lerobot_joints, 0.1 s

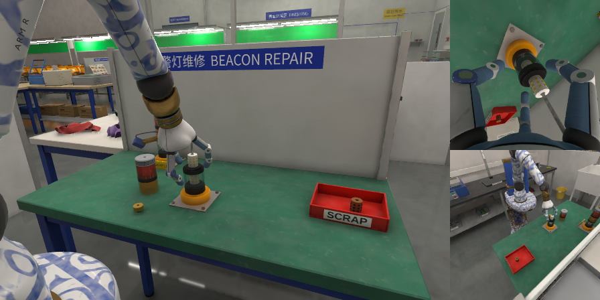R joints 29 20 43 121 -35 25 30, 525 67 109, 38 6 -92, 91 15 38, 77, tips 0 -46 146, 41 24 146, -40 23 146. Torso joints 478. Base. Camera 18 -374 389, 80 51 -33, 53 -85 -3
{"j1.pos": 28.9, "j2.pos": 20.2, "j3.pos": 42.7, "j4.pos": 121.2, "j5.pos": -35.1, "j6.pos": 24.6, "j7.pos": 29.6, "grip.pos": 54, "thumb_x.pos": 0.0, "thumb_y.pos": -46.3, "thumb_z.pos": 146.1, "index_x.pos": 40.7, "index_y.pos": 23.5, "index_z.pos": 146.3, "middle_x.pos": -40.4, "middle_y.pos": 23.4, "middle_z.pos": 146.4, "t1.pos": 478.1, "forward.pos": 0.0, "left.pos": 0.0, "turn_left.pos": 0.0}

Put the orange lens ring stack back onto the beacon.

{"j1.pos": 35.8, "j2.pos": 15.8, "j3.pos": 52.7, "j4.pos": 119.4, "j5.pos": -24.0, "j6.pos": 34.6, "j7.pos": 19.2, "grip.pos": 55, "thumb_x.pos": 0.0, "thumb_y.pos": -46.6, "thumb_z.pos": 146.1, "index_x.pos": 41.1, "index_y.pos": 23.9, "index_z.pos": 146.3, "middle_x.pos": -40.7, "middle_y.pos": 23.7, "middle_z.pos": 146.5, "t1.pos": 478.0, "forward.pos": -0.1, "left.pos": 0.1, "turn_left.pos": 0.0}
